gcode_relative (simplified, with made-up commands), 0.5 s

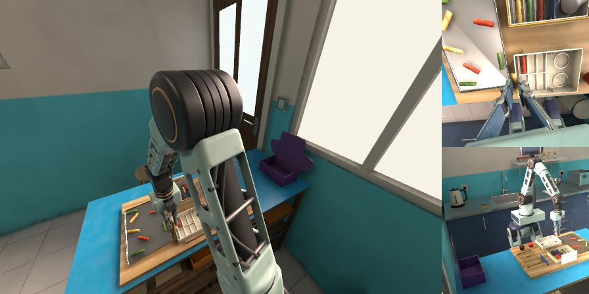R 417 85 101, 0 1 -100, 15 -99 -1, 13. Base. Camera -2 91 687, 75 -42 -51, -49 -87 0

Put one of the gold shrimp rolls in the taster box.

G91 G1 X-24.2 Y-23.1 Z-15.0 A-0.1 B0.1 C-8.4 S12.5
